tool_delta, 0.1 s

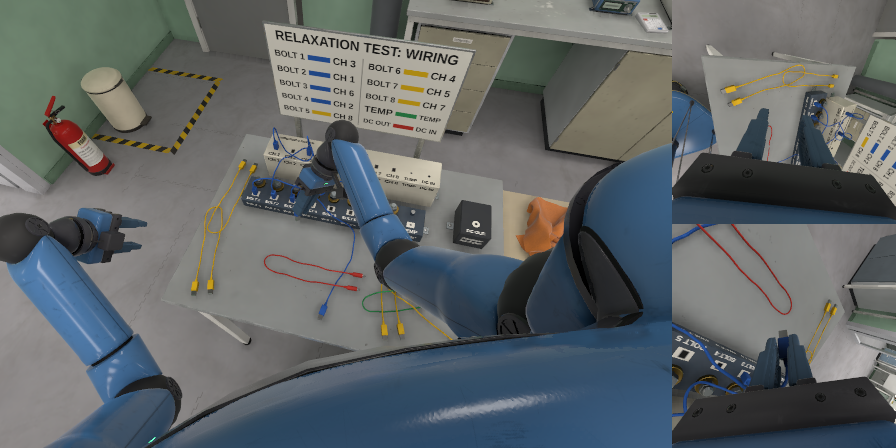R -91 721 459, -47 82 -33, -60 -57 -56, 15. L -435 623 330, 15 86 49, 27 -51 82, 40. Base. Head -21 60. Camera 1747, 0 87 50, 100 0 0

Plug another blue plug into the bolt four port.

R475476482510487468485 L500500500 B500500500 E500500
